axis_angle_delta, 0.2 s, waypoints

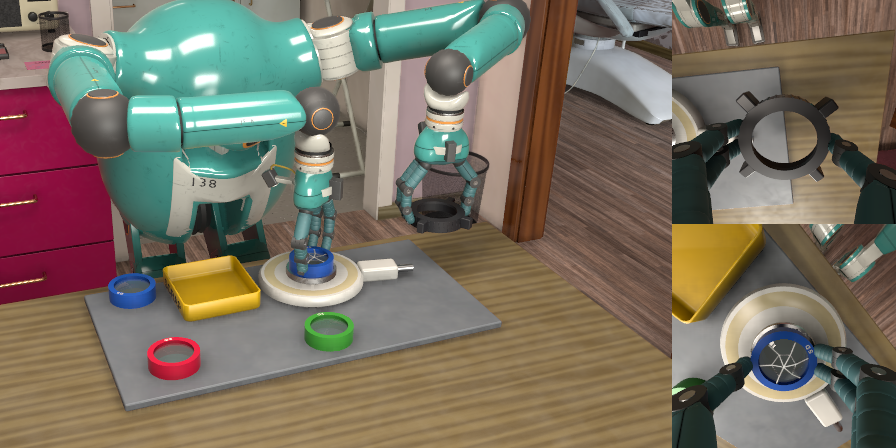R 461 33 64, -1 0 -100, -74 67 1, 63, tips 0 -41 145, 12 39 146, -12 39 147. L 460 258 103, -1 0 -100, 16 99 0, 84, tips 0 52 145, 12 -48 147, -12 -49 146. Base. Camera 1617 -475 719, -82 39 -43, 41 91 3

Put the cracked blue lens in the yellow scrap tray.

right position: -0.1 -0.7 2.6; rotation: 0.80 -0.58 -0.19 0.1; gripper: 4.8; thumb: 0.0 1.4 -0.2; index: 0.0 -1.2 -0.2; middle: 0.0 -1.2 -0.2
left position: 0.0 0.0 0.0; gripper: 6.9; thumb: 0.0 -3.7 -0.6; index: 0.0 3.0 -0.4; middle: 0.0 3.1 -0.4
base: 0.0 0.0 0.0
